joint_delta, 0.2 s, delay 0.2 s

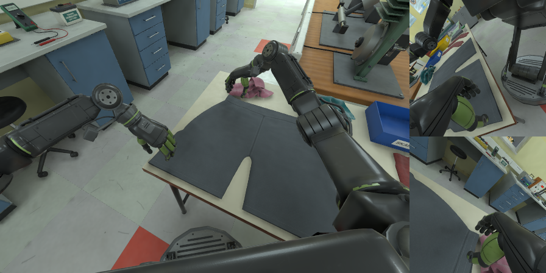R joints 68 23 -36 45 68 -74 -41, 672 -231 69, 0 1 -100, 69 73 1, 52, tips 15 13 124, 21 80 125, 4 80 125, -12 81 122, -27 83 109. L joints 69 42 -71 100 108 -79 -64, 399 103 60, 0 0 -100, 46 89 0, 51, tips 15 -14 124, 21 -80 126, 4 -80 125, -12 -81 122, -27 -82 109. Torso joints 334. Base. Head -8 52. Camera 98 -10 516, 61 -8 -79, -14 -99 0

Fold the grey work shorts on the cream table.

R515467498434502520450501t500500500i500500500m500500500r500500500l500500500 L488487493470502473429501t500500500i500500500m500500500r500500500 B500500500
